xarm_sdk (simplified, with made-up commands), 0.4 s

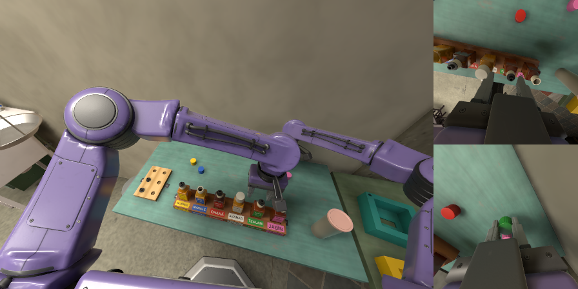R 571 -247 798, 0 0 -100, 84 -54 0, 28. L 352 -112 912, 0 0 -100, -11 -99 0, 50. Base. Head 5 46. Camera 130 6 1360, 69 6 -72, 9 -100 0
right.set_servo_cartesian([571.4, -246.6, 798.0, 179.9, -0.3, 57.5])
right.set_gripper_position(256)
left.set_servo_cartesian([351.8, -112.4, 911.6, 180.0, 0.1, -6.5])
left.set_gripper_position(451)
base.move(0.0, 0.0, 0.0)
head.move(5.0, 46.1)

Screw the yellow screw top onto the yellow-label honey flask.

right.set_servo_cartesian([526.7, -223.8, 826.2, 180.1, 0.2, 111.6])
right.set_gripper_position(167)
left.set_servo_cartesian([423.0, -22.6, 900.4, 180.1, 0.0, 6.2])
base.move(0.1, 0.0, 0.0)
head.move(5.1, 46.0)
